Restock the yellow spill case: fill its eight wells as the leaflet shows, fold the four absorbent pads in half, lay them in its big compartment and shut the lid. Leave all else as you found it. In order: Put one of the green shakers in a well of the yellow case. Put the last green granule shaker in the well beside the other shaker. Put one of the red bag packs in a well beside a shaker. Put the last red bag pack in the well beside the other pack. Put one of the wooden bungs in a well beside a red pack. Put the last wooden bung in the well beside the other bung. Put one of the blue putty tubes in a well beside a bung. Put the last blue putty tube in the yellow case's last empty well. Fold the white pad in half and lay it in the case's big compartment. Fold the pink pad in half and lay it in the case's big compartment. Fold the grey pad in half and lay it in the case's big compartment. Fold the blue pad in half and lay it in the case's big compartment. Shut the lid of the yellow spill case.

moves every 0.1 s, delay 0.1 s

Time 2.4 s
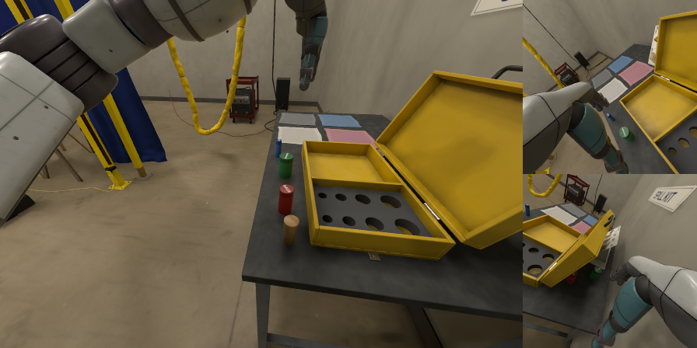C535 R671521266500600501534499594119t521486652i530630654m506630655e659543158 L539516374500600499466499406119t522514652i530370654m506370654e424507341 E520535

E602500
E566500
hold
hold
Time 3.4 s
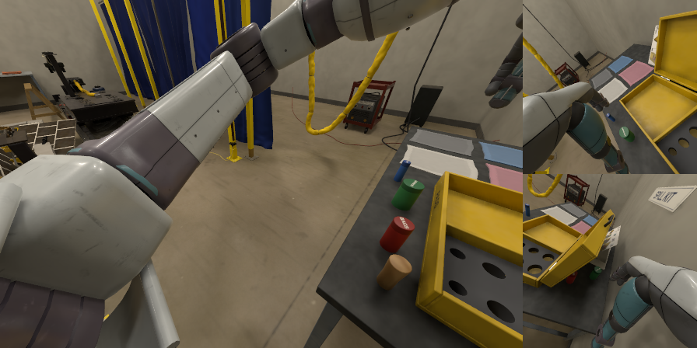C535 R667521176501600500576499565119t521486652i530630654m506630655e603543088 L607516336499600500424499435119t522514652i530370654m506370654e491507364 E550535

E465501
E433503
E399505
E372506
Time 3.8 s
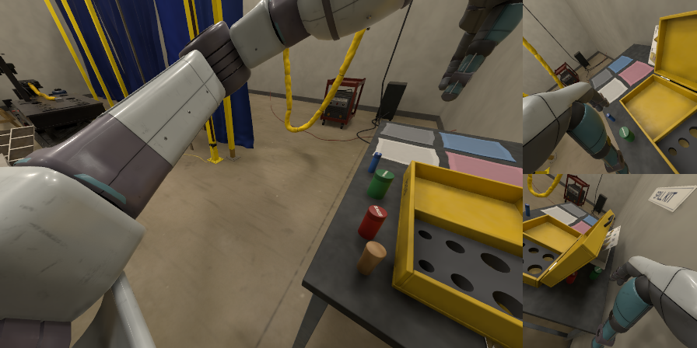C535 R673521204500600501565499576119t521486652i530630654m506630655e624543107 L588516352500600500435499424119t522514652i530370654m506370654e469506360 E541535

E353506
E346506
E350506
E365506
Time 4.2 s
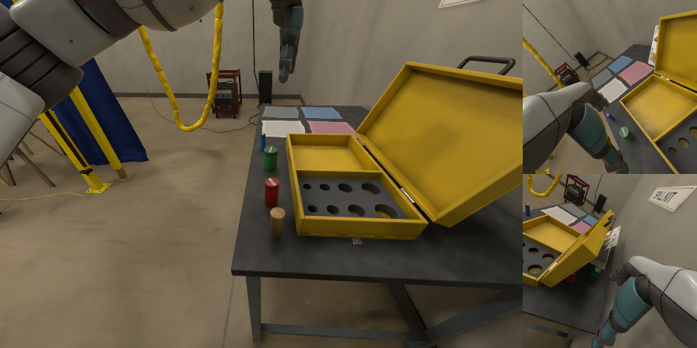C536 R656520307500600501510499599119t521486652i530630654m506630655e671542198 L502515380500600499490499401119t522514652i530370654m506370654e399506319 E506537

E390505
E424503
hold
hold
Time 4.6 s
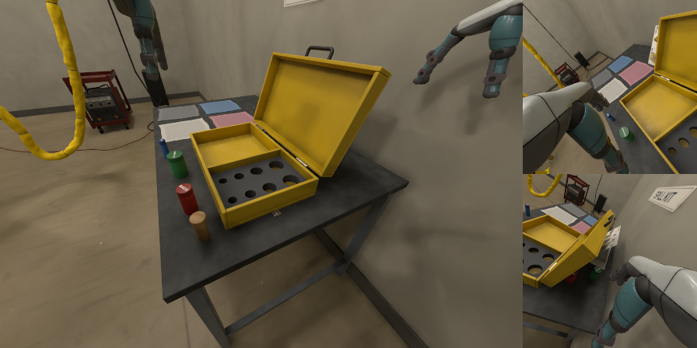C538 R606520367500600501466499594119t521486652i530630654m506630655e667542276 L436515366500600499534499406119t522514652i530370654m506370654e370506266 E480538

hold
hold
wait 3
R499503503500501501500t500503501i500497501m500497500 L499503501t500497501i500503501m500503500
R497507506500503503500t500506501i500494501m500493500 L497508503t500494501i500506501m500507500
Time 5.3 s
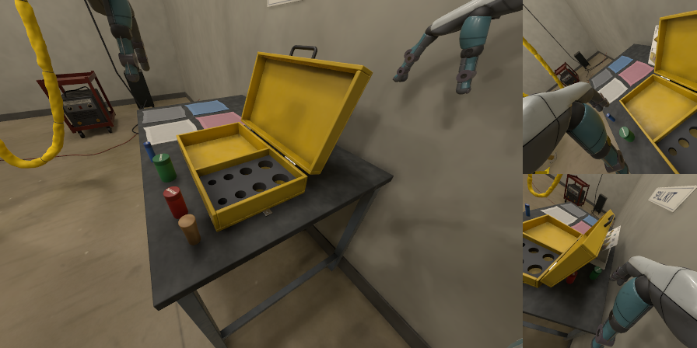C538 R601520371500600501462499593119t521486652i530630654m506630655e665542282 L431515363500600499538499407119t522514652i530370654m506370654e368505261 E478538

R494515512499505507500t500509501i500491501m500490500 L493515507t500491501i500509501m500510500
R492521518499508509500t500511501i500490500m500489500 L490521509t500490500i500510500m500511500
R491525522500510511500t500511500i500490500m500489500 L488527511500501500500t500489500i500510500m500511500
R490526523500510512500t500511500i500490500m500489500 L487530512t500489500i500510500m500511500
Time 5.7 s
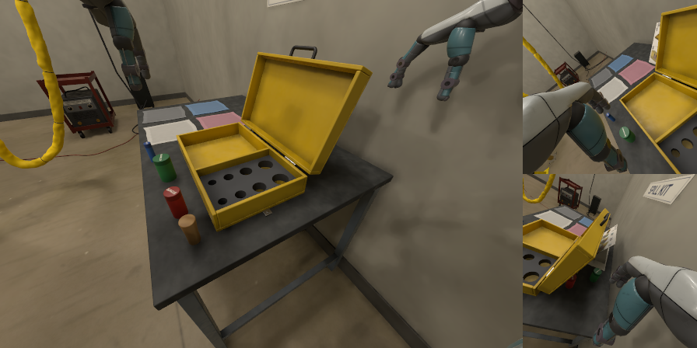C538 R598525376491600500469497595104t522496653i530620655m506620654e664545283 L428520365500600499538499407104t522504653i530380655m506380654e367509261 E478538

R489528523500510512500t500503500i500498500m500498500 L486530513t500494501i500502500m500502500e494516498
R489528523500511512500t500515501i500490501m500494500 L487530513t500483501i500510501m500506500e494514498
R489528523500511513500t500501500i500499500m500498500e498514499 L487530513501501500500t500498500i500501500m500502500e494515497
R489528523500511513500t500502500m500498500e497521499 L487531512t500499500m500502500e494517497
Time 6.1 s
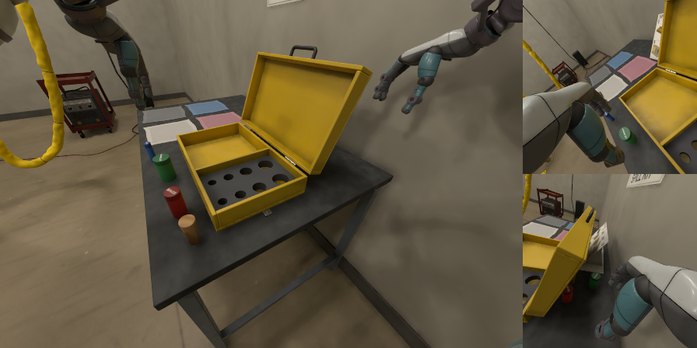C538 R593536385475597501485495599085t522506654i530611655m506612655e664553283 L423533370500600499537499407084t522493654i530389655m506388654e365516260 E478538

R489528523500510513500t501512499i500493499m500495499 L487531512t500490499i500507500m500506500e495518498
R489528523500510513500t500497500i500502500m500499500 L487531513t500503499i500500499m500501500e495517497
R489529523500511512500t500507500i500495500m500497500 L486532513500501500500m500499500
R489528523500511512500t499491500i500504500m500502501 L486529512m500497500
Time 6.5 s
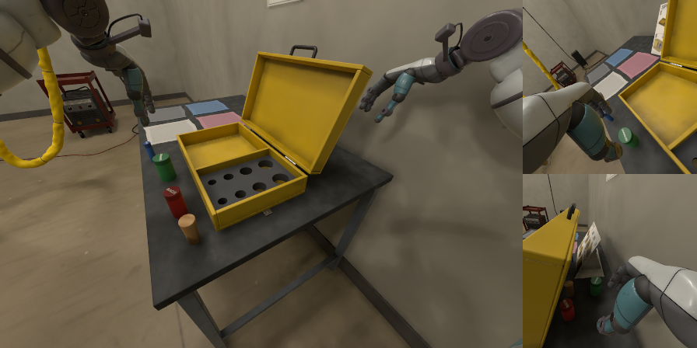C538 R588547395458590505500495600070t522515654i530605655m506607654e662560282 L417546376500600499536499407069t522484654i530395655m506394655e363523260 E478538

R488529522500511513500t500495499m500502500 L486531512i500498500
R489528523500511513500 L487530512
R490527522500510511500 L488528512e498514499
R491524519500509510500 L490524510501501500500e499510500
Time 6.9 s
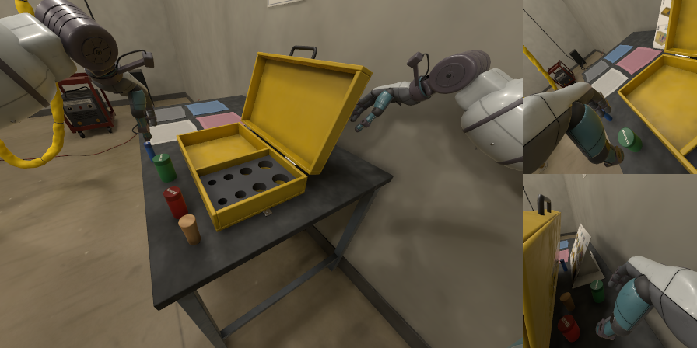C538 R582559405443582512516497599080t521508653i530608655m506609654e661567282 L412558381500600499535499406081t522493653i530391654m506391654e362530260 E478538

R492518513500507508500 L493517507e499507499
R495511508501505505500 L496510504
R498504504 L498505501
L499502500
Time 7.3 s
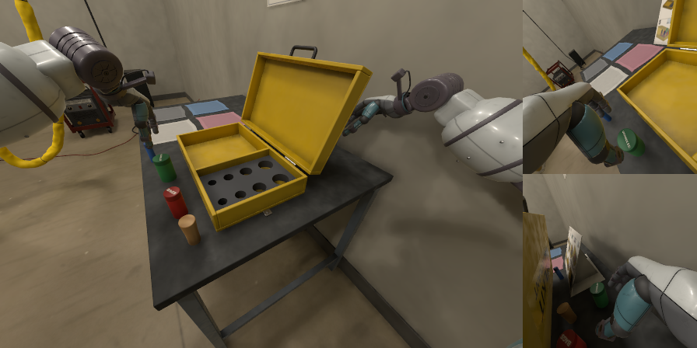C538 R579566412436575517526500597081t521507653i530609655m506609654e659573283 L408566384500600500534500406081t522493653i530391655m506391654e362533260 E478538

hold
hold
R496502506 L501502499
R492504513 L503505499
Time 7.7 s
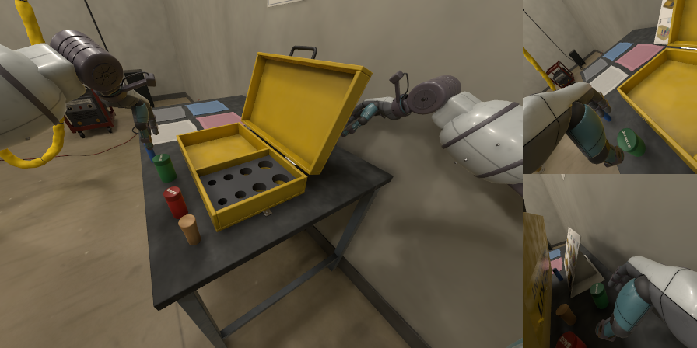C538 R579567412436574518527500596081t521507653i530609655m506609654e658573283 L408567384500600500535500406081t522493653i530391655m506391654e361534260 E478538

R489506519500499500500e499480514 L504510499
R487507522e496484517 L506512498500499500500
R487507525500499501500e486504522 L506513497
R484509529500499501500e473525530 L507515498
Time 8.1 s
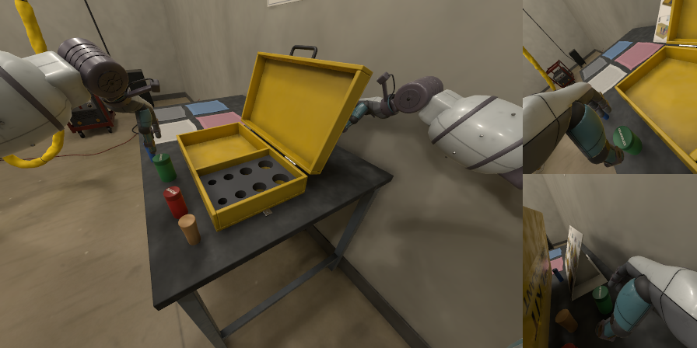C538 R574569420436575517525500597082t521507653i530609655m506609654e658566289 L410570383500600500535500406081t522493653i530391655m506391654e361535260 E478538

R480511532500499500500 L506517499
R478512533501499500500 L504517499
R481511530501499500500 L501513499
R487512521501499500500 L500512499
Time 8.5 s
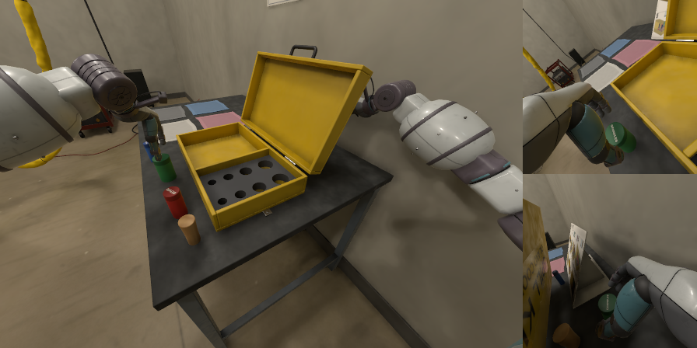C538 R566574433435574515523501597082t521507653i530609655m506609654e645576301 L412577382500600500535500406081t522493653i530391655m506391654e361538259 E478538

R492514513 L500512499
R497517506 L500512500e500503500
R499518501 L500511500e500501500
R501518499 L500510500
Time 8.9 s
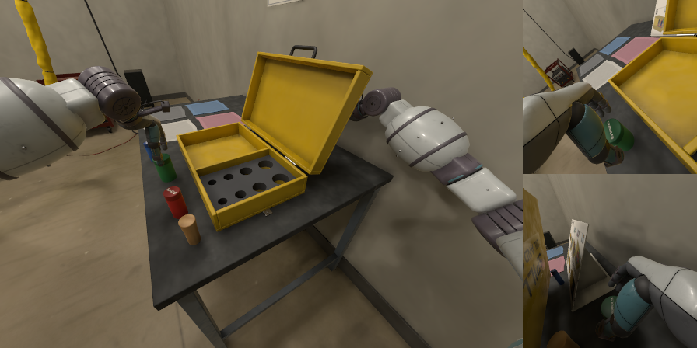C538 R563580438435574515522500597082t521507653i530609655m506609654e639581306 L412582382500600500535500406081t522493653i530391655m506391654e361541259 E478538

R500516499 L500510499
R500513500 L500508500
R500509501 L500505500
L500502500
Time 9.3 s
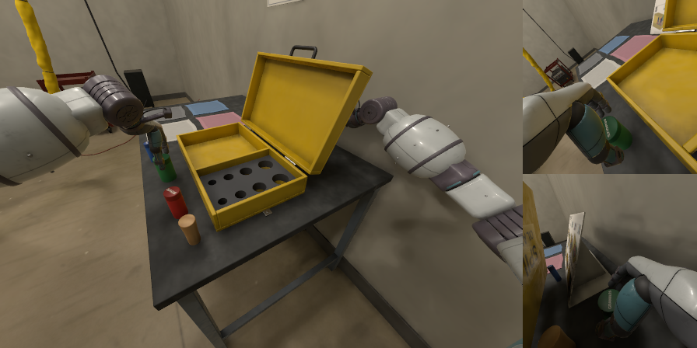C538 R563586438435574515523500597082t521507653i530609655m506609654e639584304 L412586382500600500535500406081t522493653i530391655m506391654e361542259 E478538

hold
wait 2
Rt500504500i500499500m500498500 Lt500496500i500503500m500502500
Rt500507500i500495500m500494500 Lt500492500i500506500m500506500
Rt500510500i500492500m500491500 Lt500489500i500509500m500509500
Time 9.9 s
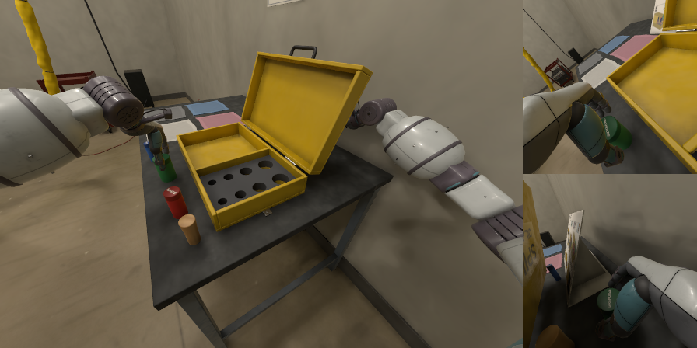C538 R563587438435574515523500597081t521507653i530609655m506609654e639584304 L412586382500600500535500406081t522492653i530391655m506391654e361543259 E478538

Rt500511500i500490500m500489500 Lt500488500i500511500m500511500
Rt500511500i500489500m500489500 Lt500489500i500511500m500511500
Rt500510500i500489500m500489500 Lt500490500i500511500m500511500
Rt500509500i500489500m500490500 Lt500492500i500510500m499500500
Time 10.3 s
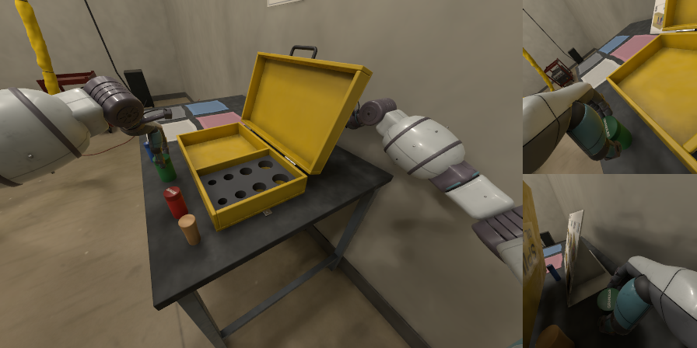C538 R563587438435574515523500597057t522520653i530598655m506597654e639584304 L412586382500600500535500406055t522479653i530403655m506403655e361543259 E478538

Rt500496500i500495500m500501500 Lt500501500i500500499m500499500
Rt500504499i500496499m500498499 L500501500t500492499i500504499m500502499
Rt501514498i500492498m500496499 Lt501483496i500510497m500507498
Rt502525496i500487497m500492498 Lt502481496i500512498m500507498
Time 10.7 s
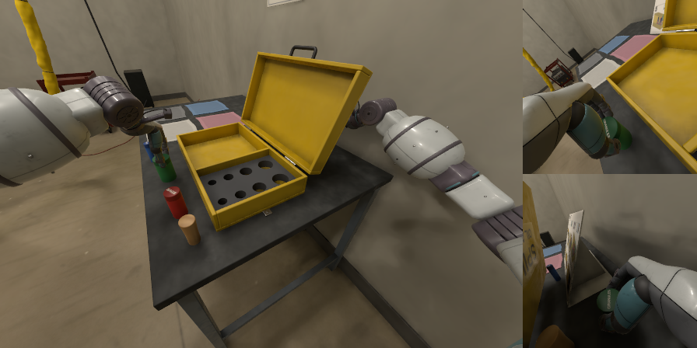C538 R563587438435574515523500597052t521520653i530591655m506593655e639584304 L412586382500600500535500406049t522476653i530407654m506405655e361543259 E478538

Lt502479496i500515498m500511498
Rt501524495i499484497m500490498
Li499515497
Lt501479495
Lt501478495m501509498
hold
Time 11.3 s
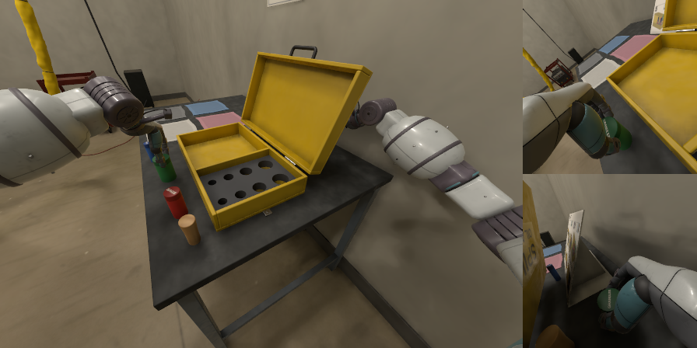C538 R563587438435574515523500597048t522523653i530591655m505592655e639584304 L412586382500600500535500406045t522475653i530410654m506407655e361543259 E478538

L500499500
R500499499 L500495500
R500496499 L500489500
R500492500 L500480500
R500488500 L500472499
R501486499 L500463499e502481503
